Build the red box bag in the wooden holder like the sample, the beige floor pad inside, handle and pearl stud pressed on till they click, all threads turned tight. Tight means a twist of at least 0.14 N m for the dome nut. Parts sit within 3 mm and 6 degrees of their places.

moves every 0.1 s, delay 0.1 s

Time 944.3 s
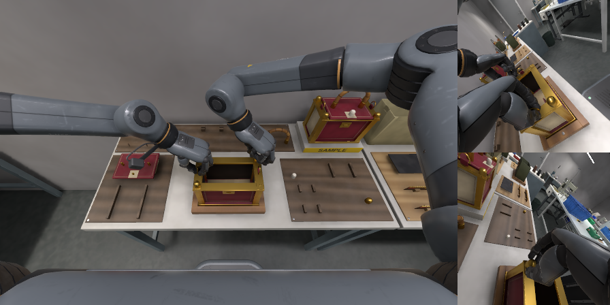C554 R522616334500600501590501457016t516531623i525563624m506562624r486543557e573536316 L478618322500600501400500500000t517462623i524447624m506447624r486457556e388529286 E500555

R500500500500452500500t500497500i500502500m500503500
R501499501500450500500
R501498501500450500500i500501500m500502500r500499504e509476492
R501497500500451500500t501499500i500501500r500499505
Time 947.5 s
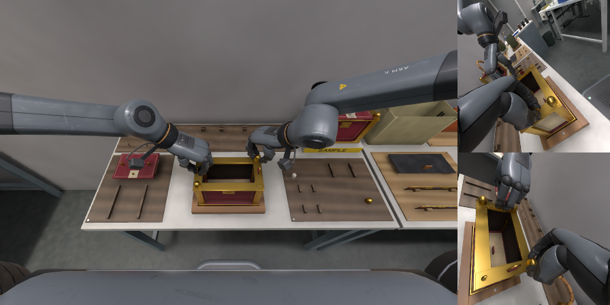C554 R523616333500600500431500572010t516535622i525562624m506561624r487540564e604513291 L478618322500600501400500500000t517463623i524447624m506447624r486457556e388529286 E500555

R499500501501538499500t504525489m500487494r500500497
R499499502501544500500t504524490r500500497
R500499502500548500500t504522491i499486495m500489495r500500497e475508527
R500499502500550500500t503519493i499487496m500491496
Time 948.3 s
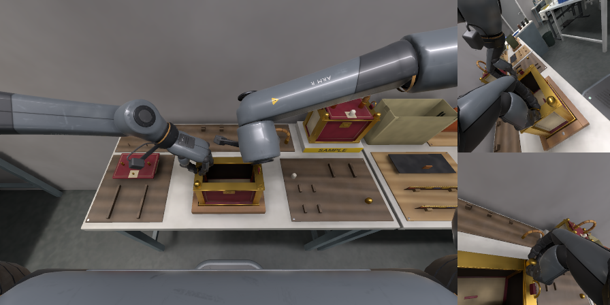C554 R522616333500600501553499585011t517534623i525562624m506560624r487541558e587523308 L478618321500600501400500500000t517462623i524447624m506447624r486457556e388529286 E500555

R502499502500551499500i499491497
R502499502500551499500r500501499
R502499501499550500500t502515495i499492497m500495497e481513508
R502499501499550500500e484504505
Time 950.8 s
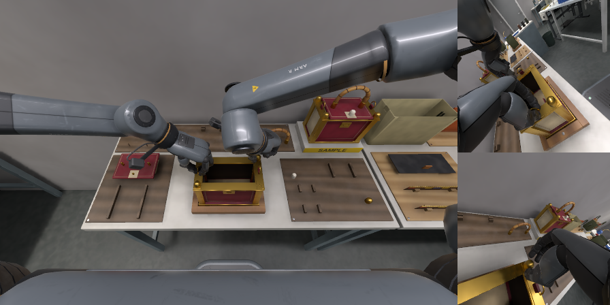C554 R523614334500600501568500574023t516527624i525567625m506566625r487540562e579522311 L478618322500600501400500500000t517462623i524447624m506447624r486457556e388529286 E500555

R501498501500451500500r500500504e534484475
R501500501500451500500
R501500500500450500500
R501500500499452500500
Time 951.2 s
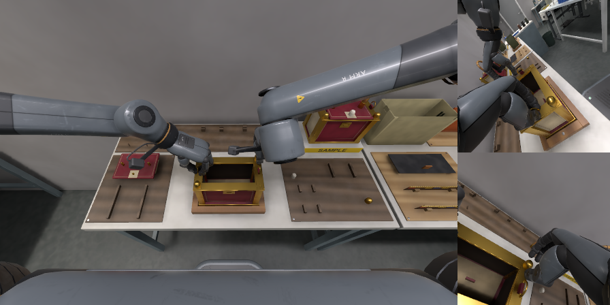C554 R523613333500600501500499600024t516527624i525567625m506567625r487540566e593515301 L478618322500600501400500500000t517462623i524447624m506447624r486457556e388529286 E500555

R502501501499455500500e522493474
R501503502499459501500
R501504503500469501500
R501505504500479501500
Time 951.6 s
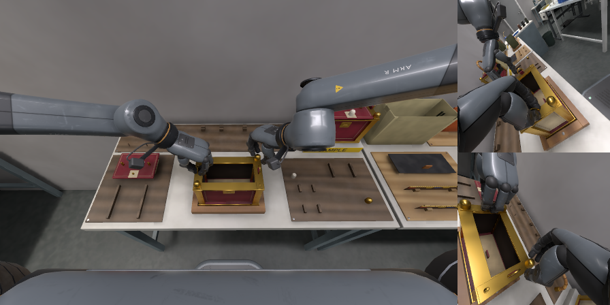C554 R523614333501600501439500579024t516527624i525567625m506567625r487540567e603512290 L478618322500600501400500500000t517462623i524447624m506447624r486457556e388529286 E500555

R501506502499483501500
R500505503500487501500
hold
R501502502500498500500
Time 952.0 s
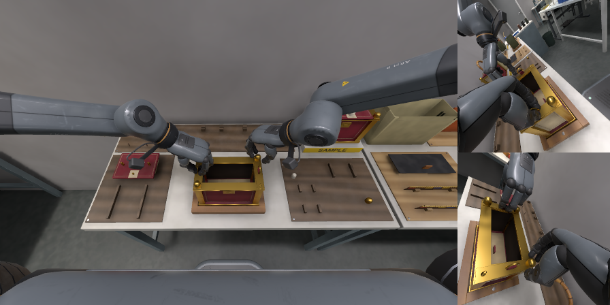C554 R523616333500600502423499564024t516527624i525567625m506567625r487540567e601509291 L478618322500600501400500500000t517462623i524447624m506447624r486457556e388529286 E500555

hold
hold
hold
R498501500499501500500t500506500i499494500m500495500
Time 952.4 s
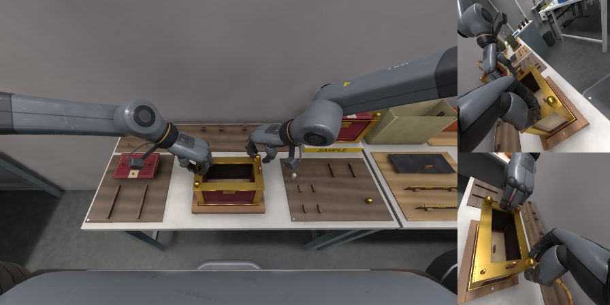C554 R523616334500600501423499563024t516527624i525567625m506567625r487540567e601509291 L478618322500600501400500500000t517462623i524447624m506447624r486457556e388529286 E500555

R497501500499502499500e500502502
Rt500506500i499494500m500495500e503505501
R500501501499501500500t501503499i500498499m500499499
R500501501499501500500t501508497i500496498m500497498r500500498e505505499
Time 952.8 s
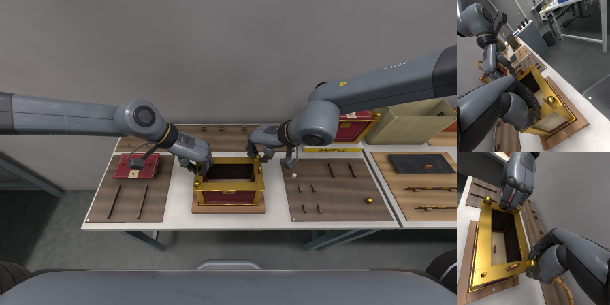C554 R523616333500600501424500565015t516531624i525562625m506562625r487540567e601511291 L478618322500600501400500500000t517462623i524447624m506447624r486457556e388529286 E500555

R500501500500503500500t502513495i500494497m500495497r500500497e506505498
R500501499500510500500t501514496i499493498r500500497e505507499
R500500500500518500500t502519493i499489497m500492497r500500497
R499500500500528499500t504523491i499487496m500489496r500500497e500509505
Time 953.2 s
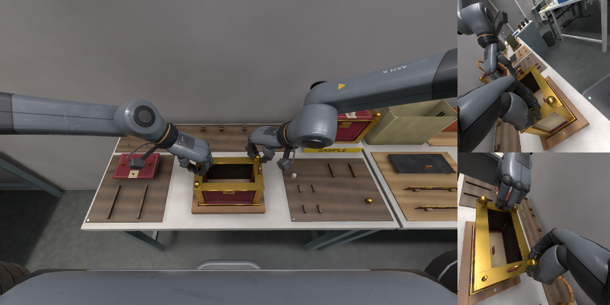C554 R523617333500600500431500572011t516535623i525562624m506562624r487540564e603513291 L478618321500600501400500500000t517462623i524447624m506447624r486457556e388529286 E500555

R499500501500538499500t504522491i499487495m500489495r500500497
R500499502501544500500t504520492r500500497
R500499502501548500500t504518493i499489496m500491496r500500497e476508526
R501499502501550500500t503518493
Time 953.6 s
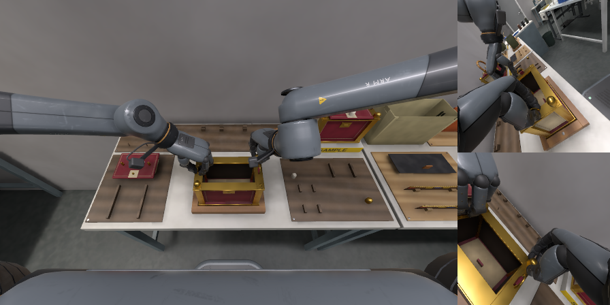C554 R523616333500600500481500598010t517535623i525562624m506561623r487540560e602518295 L478618322500600501400500500000t517462623i524447624m506447624r486457556e388529286 E500555

R501498503501551499500t502517494m500493497r500501498
R502499503501551499500t502517494i499490497 Lt507463479i498522488
R502499502500551499500t502517494r500501499
R502499502500551499500t502517494i499491497m500494498r500501499e469516519
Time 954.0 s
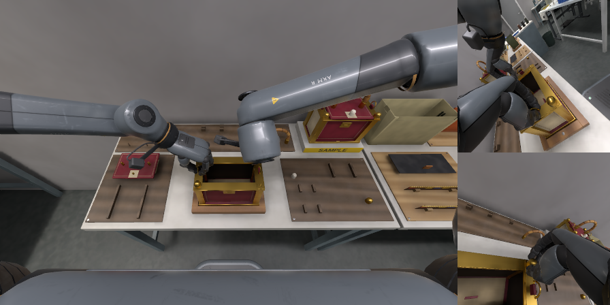C554 R522616334499600501553499585011t517534623i525561624m506561623r487541557e587523308 L479618321500600501400500500000t516462622i524447624m506447624r486457556e388529286 E500555

R502499502500550499500t502516494r500502499
R502499502500550500500i499492497m500495498
R502499501500551500500t502515495e483510507
R502499501499551500500e485505505
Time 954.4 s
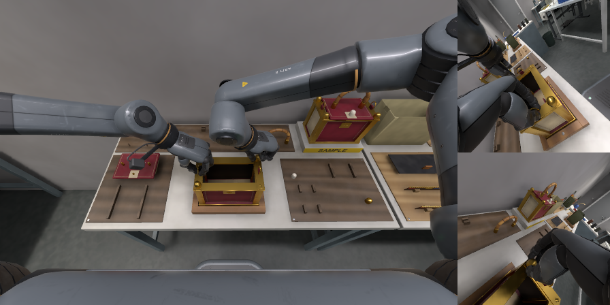C554 R522617334499600501596500527011t516534623i525561624m506561624r486543556e576531314 L478618321500600501400500500000t516462622i524447624m506447624r486457556e388529286 E500555

R502499502499551500500e489507504
R502499501499547500500t502516495
R502499501500539500500
R502499501500527500500
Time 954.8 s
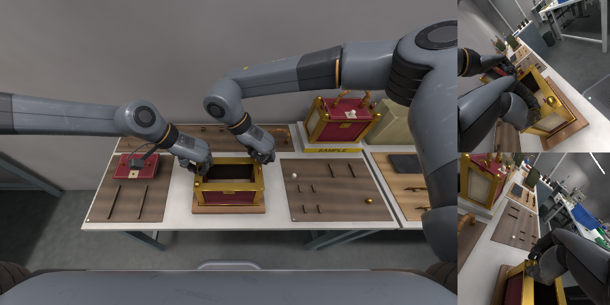C554 R523617334500600501590500457011t516533623i525561624m506561624r486543556e572535316 L478618321500600501400500500000t516462622i524447624m506447624r486457556e388529285 E500555

R502499501500513500500
hold
hold
R501498500499500501500t503513496i500494498m500496498
R501497499499497501500t501505498i500498499m500498499
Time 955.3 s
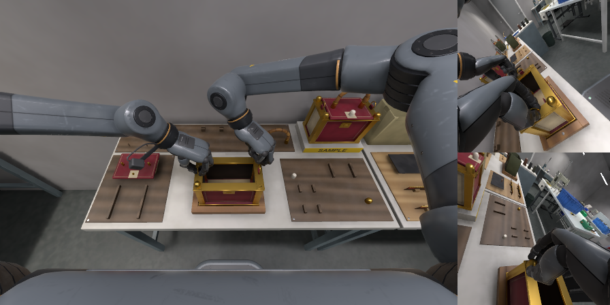C554 R523617334501600501582500442011t515533623i525561624m506561624r486543556e573537316 L478618321500600501400500500000t516462622i524447624m506447624r486457556e388529286 E500555

R501498499499487501500t500499500i500501500m500501500
R501498499499476501500i500501500
R500499500500463501500t499499500i500502500m500502500
R500500500501454500500t499499500i500502500m500503500e499478497
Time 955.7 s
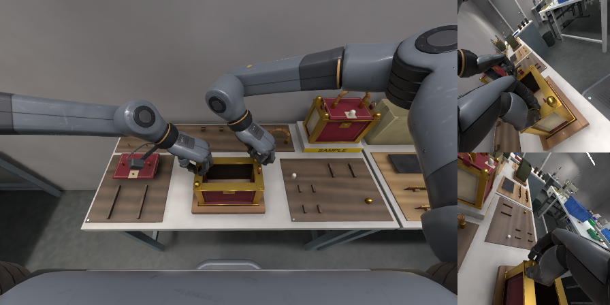C554 R523616334499600500591500458015t516530623i525562624m506562624r486543556e572535316 L478618321500600501400500500000t516462622i524447624m506447624r486457556e388529286 E500555

R501500500500450500500t500497500i500503500m500504500
R501499501500450499500i500502500
R501498501500450499500r500500501
R500496500500450500500t501499500i500501500r500499505
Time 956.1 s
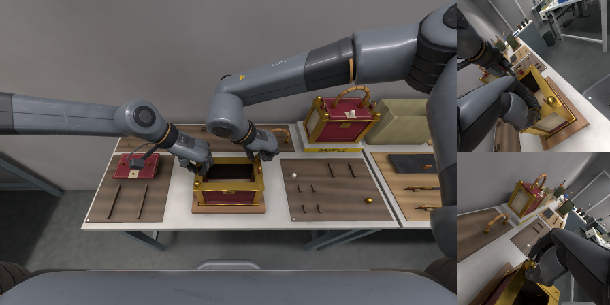C554 R523616334500600500596500528021t516528623i525565624m506565624r486543556e573527314 L478618322500600501400500500000t516463622i524448624m506447624r486457556e388529286 E500555

R500495500500450500500t501499500i500501500m500501501r500497506
R501495500500451500500i500501500r500498507
R501497500500451500500r500499505e534482476
R501499501500450500500t500499500i500501500r500500504
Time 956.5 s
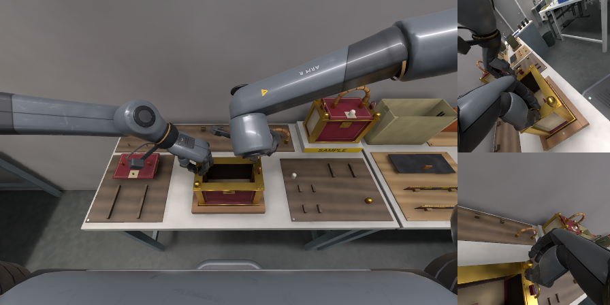C554 R523614334500600501551499586023t517527623i525566624m506567624r487540562e584518308 L478618322500600501400500500000t516462622i524447624m506447624r486457556e388529286 E500555

R501500501500450500500 Lt509462479
R502501501499451500500
R502502501499454500500e526493473
R501502501499457501500
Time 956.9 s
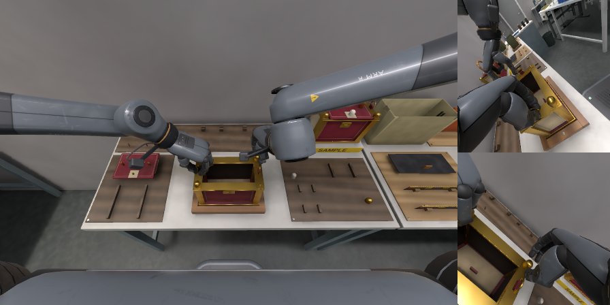C554 R523613333501600501479499598024t517526623i525567624m506567625r487540566e599514296 L478618322500600501400500500000t517463623i524447624m506447624r486457556e388529286 E500555

R501503502499464501500
R501505503500474501500e503498495
R500507503500480501500e502503500
R501506503500486501500e502505501
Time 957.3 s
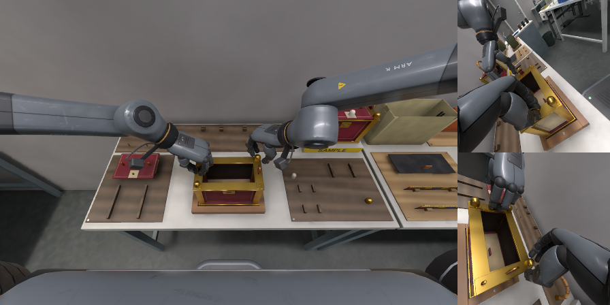C554 R523615333501600501432499573025t517526623i525567624m506567625r487541566e603511290 L478618322500600501400500500000t517462623i524447624m506447624r486457556e388529286 E500555

R501503504500493500500
hold
hold
hold
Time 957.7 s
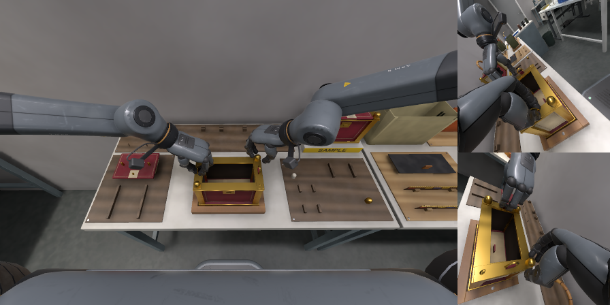C554 R523616334500600501423499564025t517526623i525567624m506567625r487541566e603512290 L478618322500600501400500500000t517463623i524447624m506447624r486457556e388529286 E500555

R499501500t500505500i500497500m500495500
R498501499499501501500e502504500
Ri500496500m500495500e504507499
R500501501500501500500t500504500i500496500m500497500
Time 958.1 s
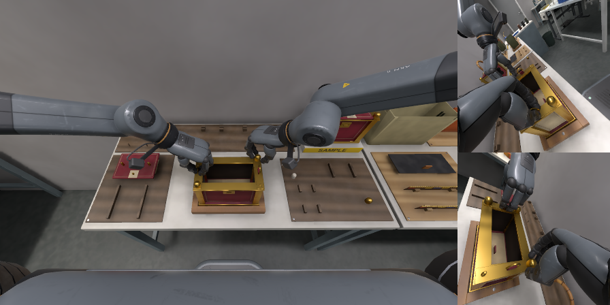C554 R523616333499600501423499564017t517530623i525565624m506563625r487541566e604513290 L478618322500600501400500500000t517463623i524447624m506447624r486457556e388529286 E500555

R500501501500502500500i500496500m500500499e502503500
R500501500499503500500t501504499i500499500m500497499e502503500
R500501499499510499500t502515495i500494498m500491496r500500498e503505500
R500501500500519499500t503524490i499489496m500486494r500500497
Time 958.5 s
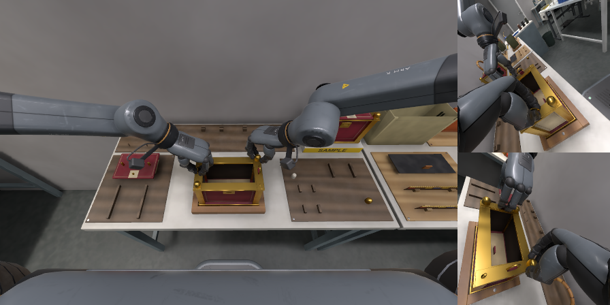C554 R523616333500600500426500567014t517533623i525563625m506562625r487541566e605514290 L478618322500600501400500500000t517463623i524447624m506447624r486457556e388529286 E500555

R500500500500529499500t503520492m500487494
R499499501500538500500t503520493m500487495r500500497
R499499502501544500500t502519493i499489496r500500497
R500499502501547500500t502518493m500488495e475508527
